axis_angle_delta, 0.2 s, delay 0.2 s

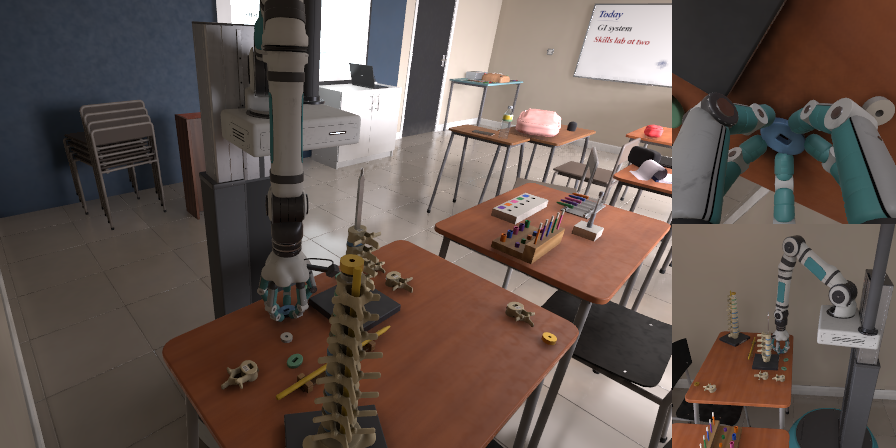R 394 -147 14, -1 0 -100, -19 -98 0, 36, tips 0 -26 146, 19 -6 143, 17 21 145, -14 20 145, -23 -7 145. Base. Camera 1011 -488 574, -72 54 -44, 58 81 5

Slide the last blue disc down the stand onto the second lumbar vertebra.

position: 0.0 0.0 0.7; gripper: 2.1; thumb: 0.0 0.8 -0.3; index: -0.3 0.1 -0.1; middle: -0.8 -0.7 -0.4; ring: 0.5 -0.8 -0.4; little: 0.8 0.2 -0.3
base: 0.0 0.0 0.0
